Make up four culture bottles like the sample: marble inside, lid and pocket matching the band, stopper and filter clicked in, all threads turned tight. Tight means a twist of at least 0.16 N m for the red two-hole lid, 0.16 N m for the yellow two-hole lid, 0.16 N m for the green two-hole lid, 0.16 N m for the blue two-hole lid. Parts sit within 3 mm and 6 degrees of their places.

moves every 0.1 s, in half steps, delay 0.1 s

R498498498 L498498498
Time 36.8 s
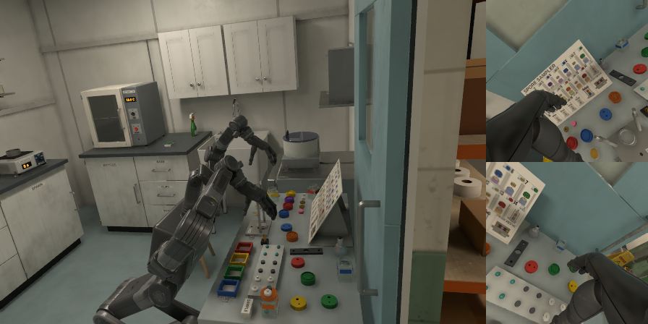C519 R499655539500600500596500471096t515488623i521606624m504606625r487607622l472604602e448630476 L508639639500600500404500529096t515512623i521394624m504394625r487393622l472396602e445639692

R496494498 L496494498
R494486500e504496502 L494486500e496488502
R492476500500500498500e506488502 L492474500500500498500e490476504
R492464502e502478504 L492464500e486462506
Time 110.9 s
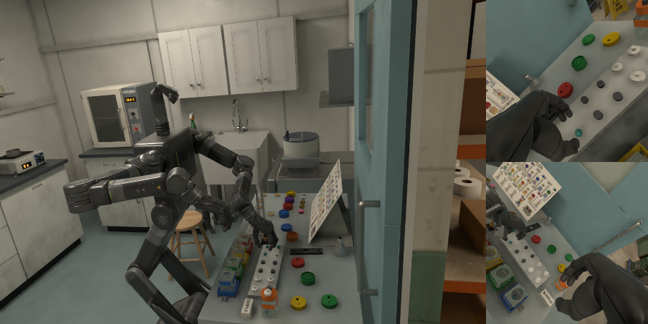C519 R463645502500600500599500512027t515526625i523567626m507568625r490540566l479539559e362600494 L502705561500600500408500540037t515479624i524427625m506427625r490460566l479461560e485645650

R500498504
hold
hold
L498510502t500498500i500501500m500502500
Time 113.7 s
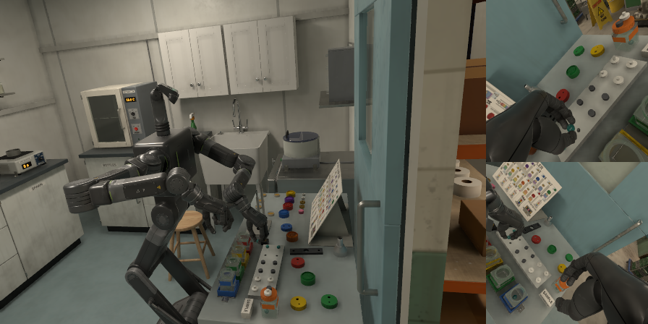C519 R463645502500600500599500512027t515526625i523567626m507568625r490540566l479539559e362600494 L492694560500600500416500554009t515466624i524443625m506443625r490459560l479460555e486644653

L410494490502550500500i500502500
L440516495500532502500
L472524499500516502500
L490516502t500495498i499503499
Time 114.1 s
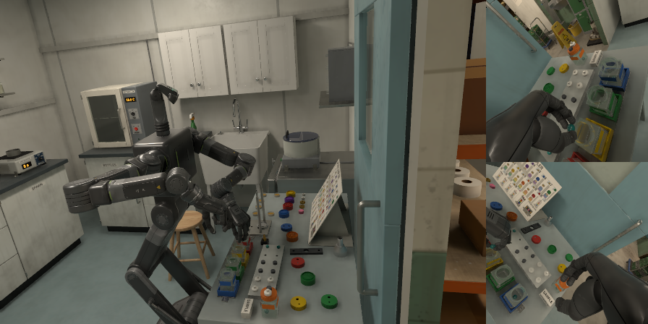C519 R463645502500600500599500512027t515526625i523567626m507568625r490540566l479539559e362600494 L475691558501600500438500578009t515466625i524442625m506442626r490459560l479460554e487644653

R502496504
hold
hold
Rt500499500i500502500m500502500 L500500502t500496499i500502499m500502499
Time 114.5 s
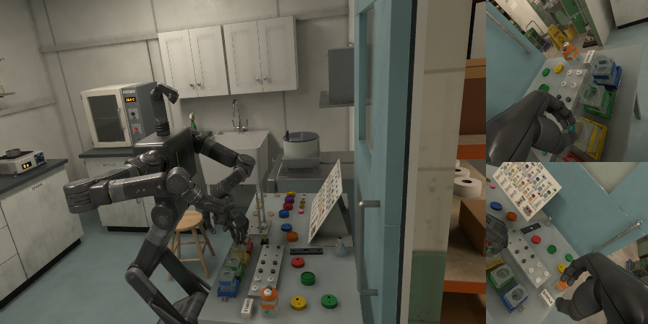C519 R463645503500600500599500512027t515526625i523567626m507568625r490540566l479539559e362600494 L473693558500600500440500580009t515466625i524443625m506443626r490459560l479460554e486645653

Rt500495500i500505500m500505500 L502502502t500499500i500501500m500501500
Lt500501500i500499500m500499500
Lt500501500i500498500m500498500
Lt500502500i500498500m500498500
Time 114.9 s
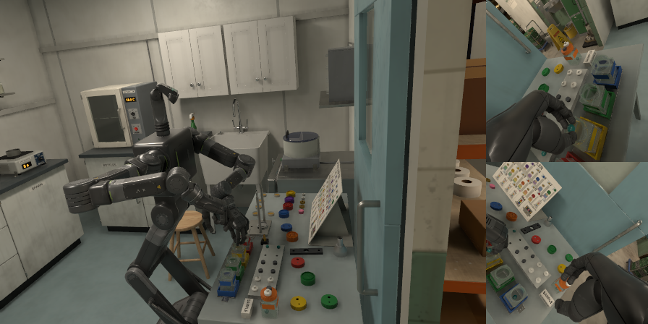C519 R463645502500600500599500512034t515522625i523571626m507571625r490540566l479539559e362600494 L473694558500600500440500580010t515467625i524443625m506442626r490459560l479460554e486645653

R502500504 Lt500502500i500497500m500497500
R512506516500498500500 Lt500505500i500494500m500493500r500500501l500500501
R523516532500494500500 L500494502t500506500i500492500m500492500r500500502l500500502
R545536559500488500500 L500474502t500504500r500500503l500500503
